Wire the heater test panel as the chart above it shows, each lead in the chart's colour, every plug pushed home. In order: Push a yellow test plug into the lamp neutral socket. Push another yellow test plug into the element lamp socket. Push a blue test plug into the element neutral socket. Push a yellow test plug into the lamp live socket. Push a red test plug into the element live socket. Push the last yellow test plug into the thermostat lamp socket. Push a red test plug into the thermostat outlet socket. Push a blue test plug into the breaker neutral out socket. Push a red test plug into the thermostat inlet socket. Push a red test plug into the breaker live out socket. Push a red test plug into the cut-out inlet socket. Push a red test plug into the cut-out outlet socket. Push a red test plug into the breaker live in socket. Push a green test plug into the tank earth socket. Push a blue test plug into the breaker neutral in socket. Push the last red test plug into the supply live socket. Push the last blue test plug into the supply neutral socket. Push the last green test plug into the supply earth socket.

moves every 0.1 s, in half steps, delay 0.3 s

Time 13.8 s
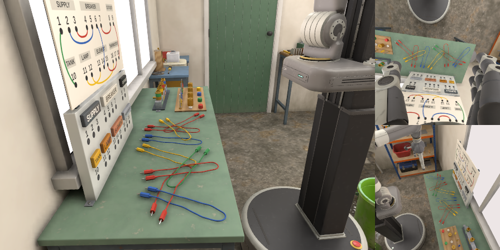C524 R532477449500600500508500400152t500408676i530590678m500590678r470590678e621417491

hold
Ri500503499r500503499
Ri500513494r500513494
Ri500520490r500520490
Ri500528482r500528482
Ri500522485r500522485
Ri500515489r500515489
Ri500507494r500507494
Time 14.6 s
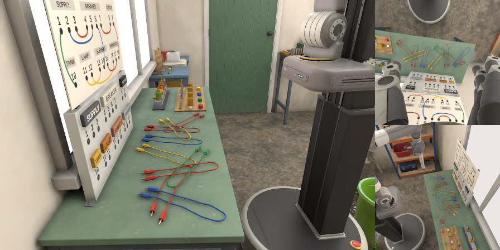C524 R532477449500600500508500400152t500408676i530609669m500590678r470609669e621417491

hold
Rt500501500i500501499m500499500r500501499
R496506500t500509500m500491500
R490514498500500498500t500512500m500488500
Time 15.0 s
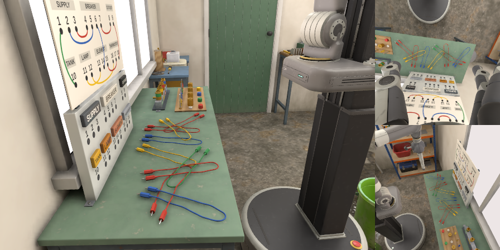C524 R532477449500600500508500400152t500407676i530622660m500590678r470622660e621417491

R480528495500500496500t500511500m500489500
R470542495500500494500t500509499m500490499
R462554492500502494500t500508499m500489499
R454564490500502492500t500507500m500489500
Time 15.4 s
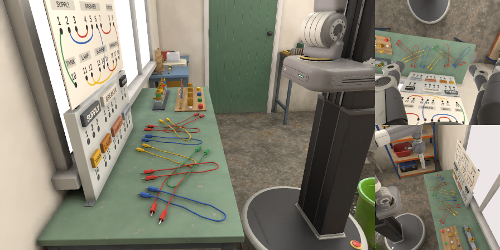C524 R530480449502600500508500400137t500418676i530622659m500578679r470622659e619417490

R452570490500502492500t500506500m500489500
R450572490500500492500t500507500m500495500
R450570490500500492500t500508500m500495500
R450570490500502492500t500508500
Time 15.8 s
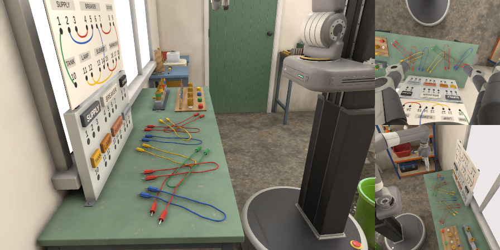C524 R521494447508600501506500400116t500426676i530623659m500566678r470623659e606419485

R450572490500502494500t500500501i500502498m500493500r500502498
R452572490500500494500t500511501i500499501m500475499r500499501
R456564490498500494500t500503499i500502498m500501500r500502498
R460556490498502494500t500504499m500506500
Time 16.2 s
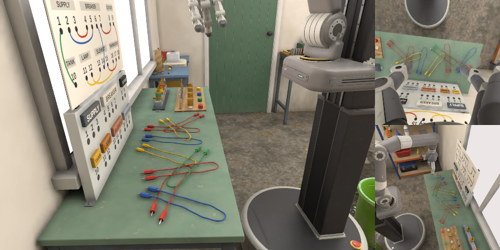C524 R510510445515599501506501400104t500433676i530622659m500560678r470622659e590424480

R470542495500502496500
R480528495500500498500i500504496r500504496
R490514498
R498506500
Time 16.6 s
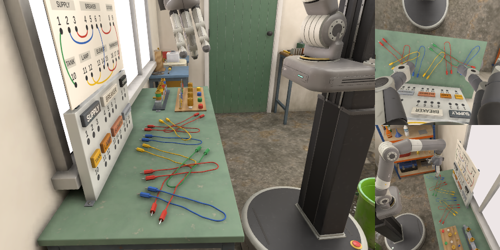C524 R501522443521598501505500400098t500437676i530622660m500559678r470622660e577430476

hold
hold
R500500500t500502500i500503497m500499500r500503497
R504510498500500502500t500511500m500491500
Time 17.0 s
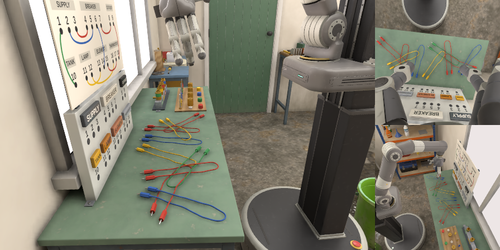C524 R500525443521598501505500400099t500437676i530622659m500560678r470622659e575431476

R508522496500500506500t500513500m500488500
R512532495498498508500t500510500i500503497m500488500r500503497
R514544493497498512500t500506500m500488493
R516556493497498514500t500506497m500488487
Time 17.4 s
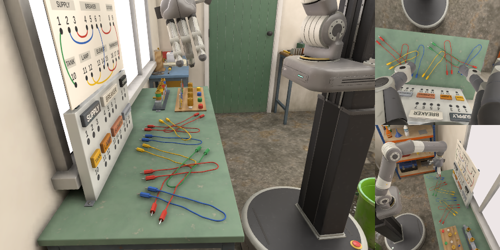C524 R501527442519598501505500400085t500445676i530621660m500553678r470621660e576430476

R523564489497496516500t500510489m500488483
R527576489497496520500t500512485m500490488
R529584487495496522500t500511485m500490494
R529586487495496524500t500509490m500490499
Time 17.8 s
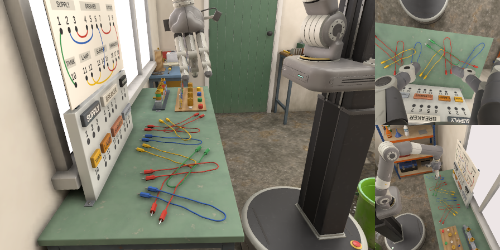C524 R504539440509600500507499400060t500454673i530621661m500537666r470621661e580428476

R529586487495496524500t500506495m500495500
R529586487495498522500t500504498m500495500
R529586487495498522500t500504500m500495499
R529588487493496522500t500505501
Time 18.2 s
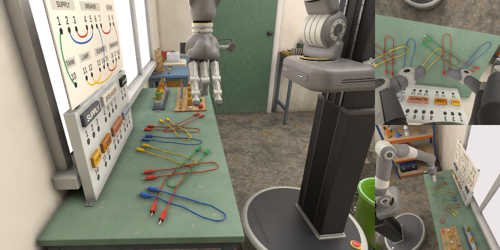C524 R510558437493600497510498401036t500467658i530621661m500526661r470621661e583427475

R527586487493496522500t500503501m500499500
R525586489495496520500t500506499i500502498m500493497r500502498
R521582489495498518500t500502500i500504496m500499500r500504496
R516572491497498516500t500504500
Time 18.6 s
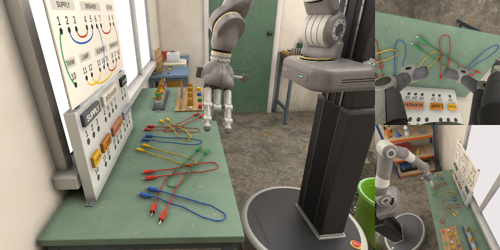C524 R516578434477597493513495401027t500471658i530621661m500522660r470621661e581430468

R512560495497498512500t500505498i500503497m500493497r500503497
R506548496498498510500t500503500i500505496m500502501r500505496
R502540500i500503497r500503497
R500530498500500504500t500500501
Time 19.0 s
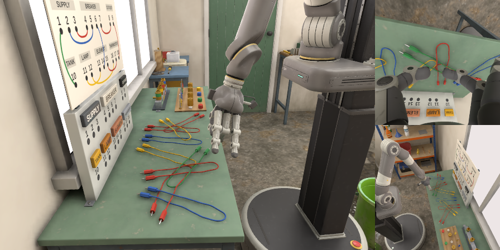C524 R519594432467594490515494401021t500475657i530620661m500519659r470620661e579438451

R498520498i500505496r500505496
R500510500i500503497r500503497
R500502502
Ri500505496r500505496
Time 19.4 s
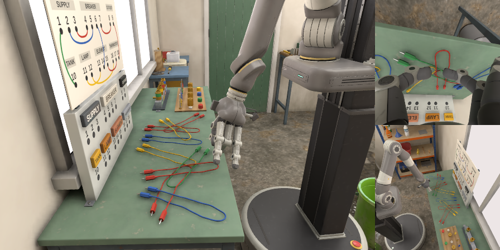C524 R519601431464593489515494401021t500477658i530619662m500521660r470619662e578443443

Ri500503497r500503497
R498502500t500503500i500506495m500497500r500506495
R492514500t500502500i500504496m500497499r500504496
R486528497t500502500i500505495m500497500r500505495
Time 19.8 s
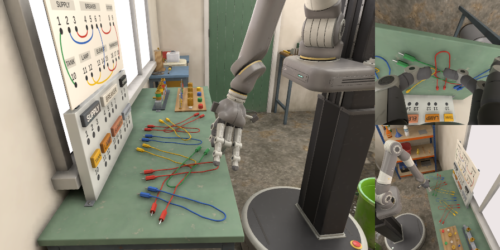C524 R519601431464593489515494401022t500476658i530620661m500521660r470620661e577444443

R480538497t500502499i500503498m500497498r500503498
R480542495t500501500i500504496m500499500r500504496e464536488
R488538497t500502499i500503497m500496499r500503497
R494528500t500499500i500502498m500501501r500502498
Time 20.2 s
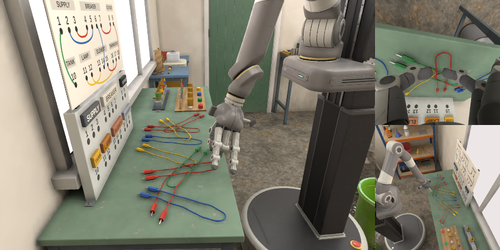C524 R516606431464593489515495401016t500479658i530621661m500518660r470621661e573449440

R500520500t500500501
R500516500t500500501i500501499r500501499
hold
R500502500
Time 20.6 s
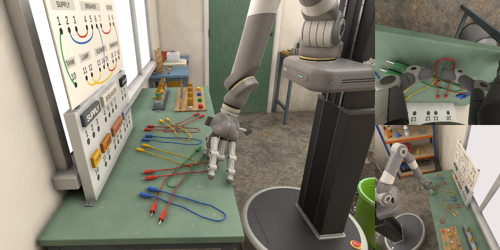C524 R515613430464593489515495401015t500479657i530624657m500517659r470624657e568454438

Rt500505500m500495500
hold
hold
Rt500503500m500495500
Rt500503500m500495500
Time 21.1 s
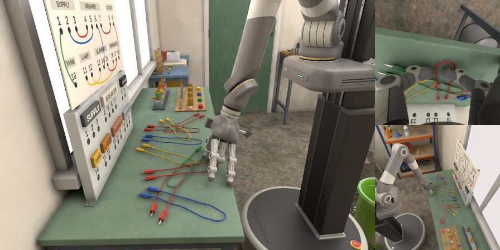C524 R515614431464593489515495401012t500481657i530625657m500517660r470625657e568455437

Rm500495500
Rt500503500m500495500
Rt500504500m500495500
Rm500495500
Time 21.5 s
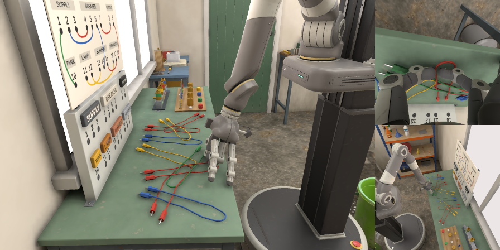C524 R515614431464593489515495401002t500485657i530625657m500511660r470625657e568455437

Rt500504501m500495500
Rt500504500
Rt500502499i500499501m500495497r500499501
R500498500t500505496i500494505m500490493r500494505
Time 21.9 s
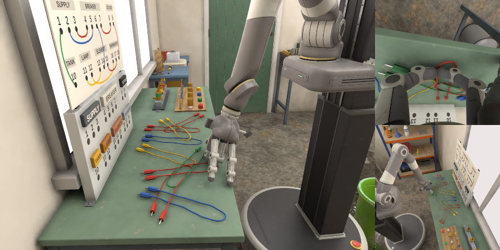C524 R515614431464593489515494401000t500488658i530625657m500507661r470625657e568455437

R500492500t500508495i500493506m500486491r500493506
R500482500t500507496i500492506m500488493r500492506
R498472500t500505497i500492506m500491495r500492506
R498466500t500504498i500492506m500493496r500492506
R500462502i500492505r500492505
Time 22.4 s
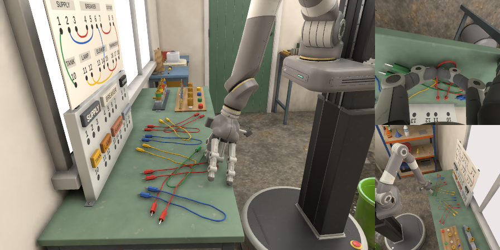C524 R515613431464593489515494401000t500488658i530619661m500507661r470619661e569454438

R502470502i500492505r500492505
R500486500i500492505r500492505
Ri500492504r500492504
R500500500i500492504r500492504
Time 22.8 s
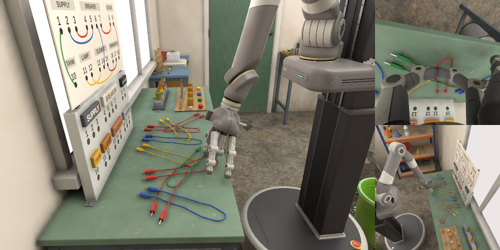C524 R515605431464593489515494401000t500488658i530610668m500507662r470610668e572447442

Ri500494503r500494503
R500498502
R500492500
R500482498500498500500
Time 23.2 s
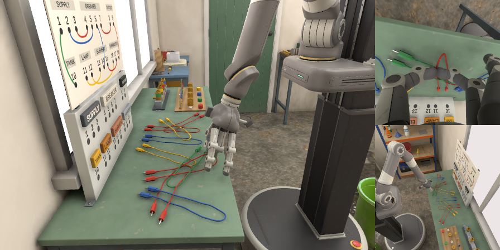C524 R515604430464593489515494401000t500488659i530601673m500507662r470601673e573447443

R500466498500494500500
R500454498500492498500
R500440496500488496500i500499501m500492495r500499501
R500430494500482496500t500505497i500498501m500491494r500498501
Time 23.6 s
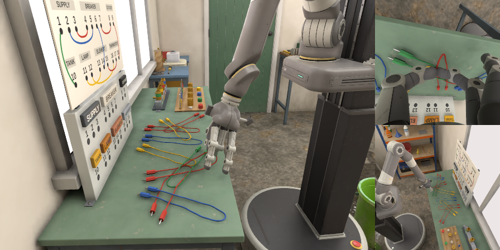C524 R515602430464593489516494401000t500488659i530598674m500507662r470598674e574444446

R498422492502478496500t500506496m500490493
R494418492502478496500i500498501m500488493r500498501
R492416492500476496500t500507496i500498501m500487492r500498501e518462587
R490416492500474496500t500508495m500486491e523470577
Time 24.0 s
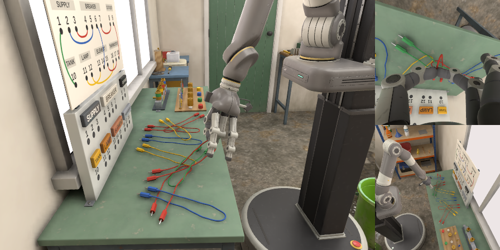C524 R515588429467593485527494404000t500488658i530597675m500507662r470597675e578433461

R491416488500474496500e523476569
R488418489502476496500
R487420487502476496500
R489422487502476496500
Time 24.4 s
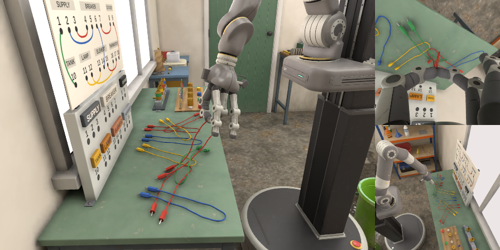C524 R513569427472594481545495411000t500488658i530595676m500507661r470595676e584426478

R489424487502476496500
R489426485500478496500
R487428485500478496500
R487430485502478496500
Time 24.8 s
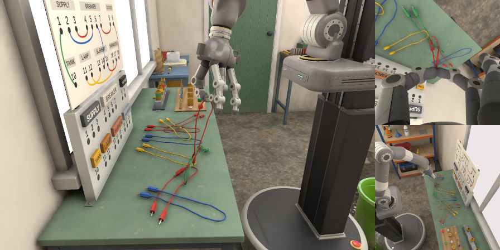C524 R511551425478595478560496420000t500488658i530595676m500507661r470595676e589423485

R489432487502480498500
R489436487502482498500
R490446490502484498500
R492460492502486498500
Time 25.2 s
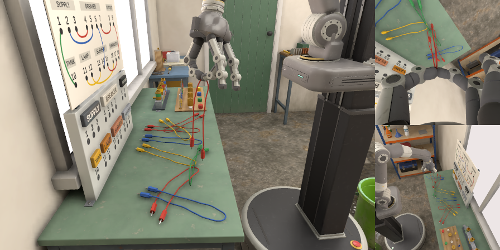C524 R509535422485596476573495432000t500488658i530595676m500507661r470595676e592422487

R494472494502490498500
R498480496
R500490498500498500500
hold
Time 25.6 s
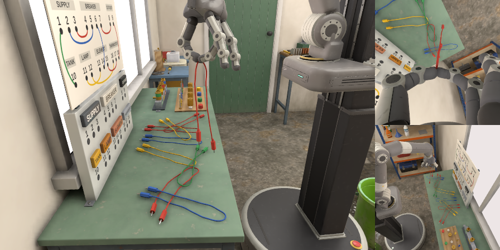C524 R507524420489596476581495441000t500488658i530595676m500507661r470595676e592422487

Rt500507496m500488493
Rt500505497i500499501m500492495r500499501
Rt500504498i500501500m500493496r500501500
hold
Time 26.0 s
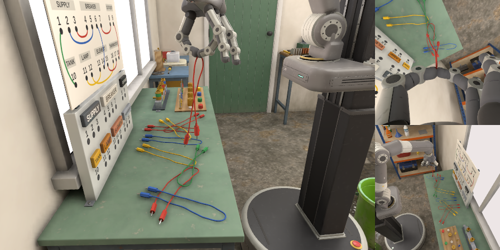C524 R507522419489596476581495442000t500488658i530595676m500507661r470595676e592422487

Ri500502499r500502499
hold
hold
Ri500501499r500501499
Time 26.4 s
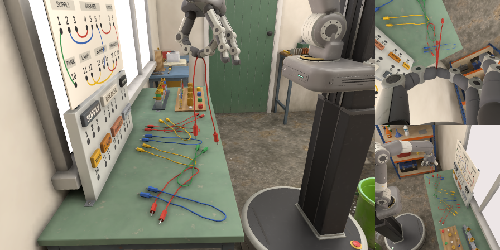C524 R507522419489596476581495442000t500488659i530596676m500507662r470596676e592422487

hold
hold
hold
hold
